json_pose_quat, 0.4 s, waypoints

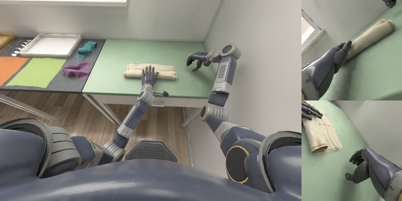R 651 -247 849, 14 11 -98, 78 61 17, 39, tips 15 20 124, 21 74 125, 4 74 125, -12 75 122, -28 77 110. L 557 23 781, 51 0 -86, -86 0 -51, 28, tips 56 -105 73, 27 -143 97, 5 -153 102, -17 -145 98, -40 -122 86. Base. Head 3 60. Camera 98 2 1334, 49 3 -87, 5 -100 0
{"right": {"position": [0.651, -0.247, 0.849], "rotation": [0.038, 0.437, 0.895, 0.079], "gripper": 0.039, "thumb": [0.015, 0.020, 0.124], "index": [0.021, 0.074, 0.125], "middle": [0.004, 0.074, 0.125], "ring": [-0.012, 0.075, 0.122], "little": [-0.028, 0.077, 0.110]}, "left": {"position": [0.557, 0.023, 0.781], "rotation": [0.185, -0.683, 0.681, -0.187], "gripper": 0.028, "thumb": [0.056, -0.105, 0.073], "index": [0.027, -0.143, 0.097], "middle": [0.005, -0.153, 0.102], "ring": [-0.017, -0.145, 0.098], "little": [-0.040, -0.122, 0.086]}, "base": [0.000, 0.000, 0.000], "head": [0.050, 1.052]}

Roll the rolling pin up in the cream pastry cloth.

{"right": {"position": [0.652, -0.247, 0.849], "rotation": [0.040, 0.439, 0.894, 0.079], "thumb": [0.015, 0.019, 0.124], "index": [0.021, 0.073, 0.125], "middle": [0.004, 0.073, 0.125]}, "left": {"position": [0.575, 0.024, 0.777], "rotation": [0.179, -0.683, 0.684, -0.186], "gripper": 0.030, "thumb": [0.055, -0.103, 0.076], "index": [0.027, -0.142, 0.098], "middle": [0.004, -0.154, 0.102], "little": [-0.040, -0.122, 0.087]}, "head": [0.054, 1.051]}
